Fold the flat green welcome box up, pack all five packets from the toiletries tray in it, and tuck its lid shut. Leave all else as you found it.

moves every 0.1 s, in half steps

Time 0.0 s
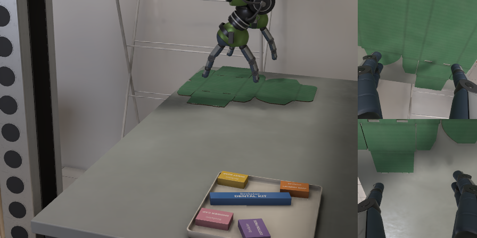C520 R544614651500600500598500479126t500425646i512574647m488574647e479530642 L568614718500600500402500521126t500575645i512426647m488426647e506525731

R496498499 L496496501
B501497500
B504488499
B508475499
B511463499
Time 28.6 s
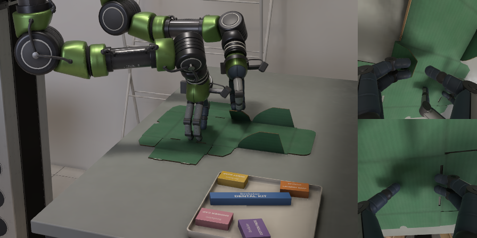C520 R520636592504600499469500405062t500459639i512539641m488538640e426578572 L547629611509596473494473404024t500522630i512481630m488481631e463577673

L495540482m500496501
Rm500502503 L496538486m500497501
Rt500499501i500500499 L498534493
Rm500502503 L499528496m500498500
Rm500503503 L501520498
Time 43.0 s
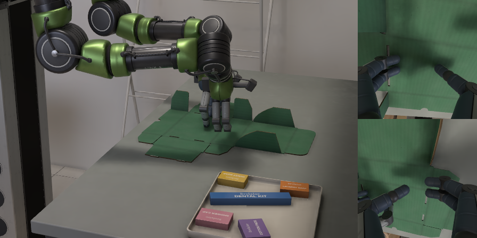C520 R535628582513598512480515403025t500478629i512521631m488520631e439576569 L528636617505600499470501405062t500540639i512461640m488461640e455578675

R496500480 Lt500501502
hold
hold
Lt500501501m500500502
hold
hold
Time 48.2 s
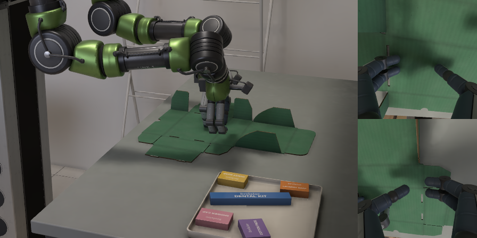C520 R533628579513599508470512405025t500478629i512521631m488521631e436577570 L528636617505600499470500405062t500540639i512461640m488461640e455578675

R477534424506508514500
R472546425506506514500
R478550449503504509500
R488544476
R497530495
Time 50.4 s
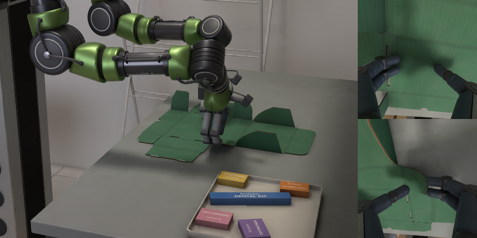C520 R530630570505599511465512407028t500478629i512523632m488523631e438576568 L528636617505600499470501405062t500539639i512461640m488460640e455578675

R517472549500498494500i500492497
R518480558501488490500m500492499 Lt500503501m500500502
R517490561503476489500
R517500563506468487500i500498501m500498502 Lt500503500
R513508560510466488500i500501502m500502503
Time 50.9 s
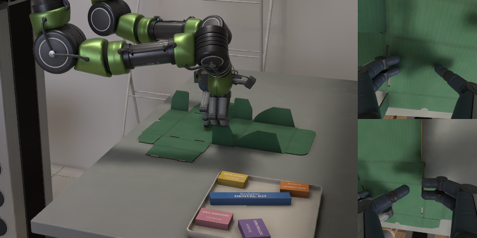C520 R534624582510599513477515404019t500478629i512515628m488513627e439576569 L528636617505600499470500405062t500540639i512461640m488461640e455578675

R513518554511468491500m500505504
R511526547512474495500i500503502m500506504 Lt500502501
R510532536509484497500i500504502m500505502
R508538528507492498500i500504502 Lm500498503
R507540519i500505502m500502500
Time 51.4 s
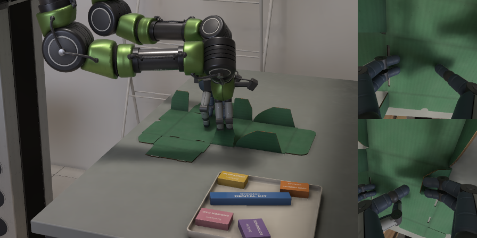C520 R536630591512597521494522403023t500478629i512518630m488519631e443575570 L528636617505600499470500405063t500541638i512461640m488461639e455578675

R505538512i500504502
R502534507 Lt500501502
R501528502i500501500m500501500
R501520502i500499499 L498520501
R500512500m500502501 Lm500498503
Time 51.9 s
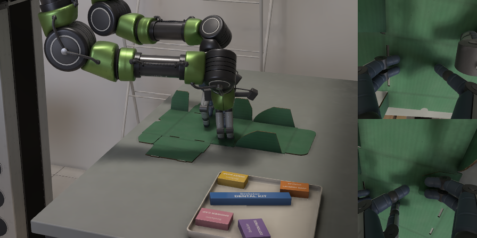C520 R537636593512597522494523403024t500478629i512520630m488518629e444575570 L528636617505600499470500405062t500540639i512461640m488461640e455578675

R498492493498506501500
R496470484495512503500m500504503
R492456471491518502500m500504503
R489454459489524501500
R484468449487528502500m500500501
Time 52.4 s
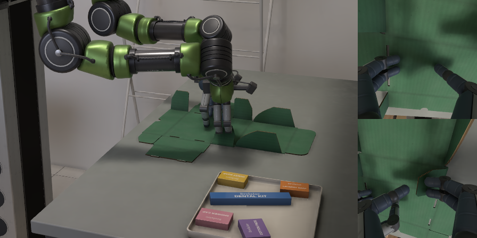C520 R536630588513598516485518403026t500478629i512520630m488522632e440576570 L528636617505600499470500405062t500540639i512461640m488461640e455578675

R487482446487530502500m500499499
R491494462491522503500m500498499
Lt500503500
R499500496 Lm500499503
hold
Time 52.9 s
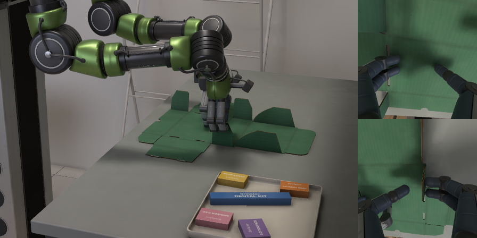C520 R534628581513599508471512405025t500478629i512520630m488521631e436577570 L528636617505600499470501405062t500540639i512461640m488461640e455578675

hold
R461508511501504502500
R423514521504508507500 Lm500498503
R391518522503508509500 Lt500502501
R383518513503506509500
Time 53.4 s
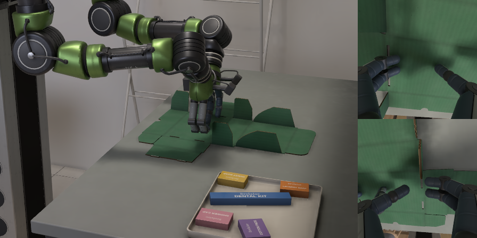C520 R520630584510599509467512407025t500478629i512520630m488521631e426578571 L528636617505600499470501405062t500540639i512461640m488461640e455578675

R379520501504502507500
R379520493504502507500
R378520489
R383522488502500507500
R407530491
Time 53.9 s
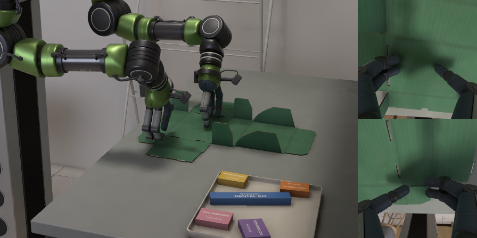C520 R493634582505599512465513407025t500478629i512520630m488520631e402576575 L528636617505600499470501405062t500540639i512461640m488461640e455578675

R441538495
R475532499
R493518502
R503506509 Lm500497502
R506504516 Lt500502502
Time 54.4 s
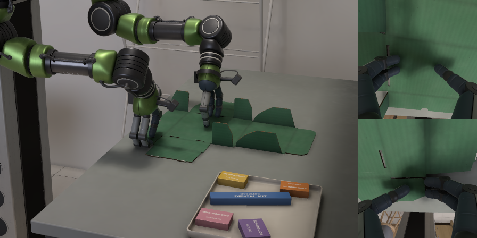C520 R488639582505599512465512407025t500478629i512520630m488520630e396574577 L528636617505600499470501405062t500540639i512461640m488461640e455578675

R506502514m500501501
Ri500500501
hold
Rm500498500 Lm500499503
Ri500497500m500497500 Lt500504501
hold
Ri500496500m500496500
R503500503 Lm500499502
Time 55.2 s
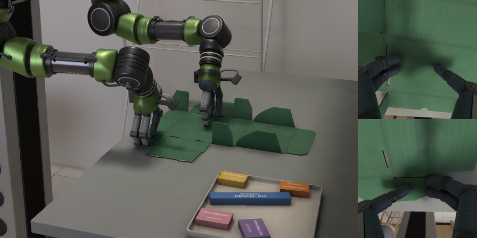C520 R488638583505599511465512407028t500478629i512523631m488523631e396575577 L528635617505600499470500405062t500539639i512461640m488460640e455578675

R503496503i500495499m500495499
R503490505i500495499m500495499
R503486505 Lt500504500
R504480507i500494498 Lm500500502
R505474512m500494498
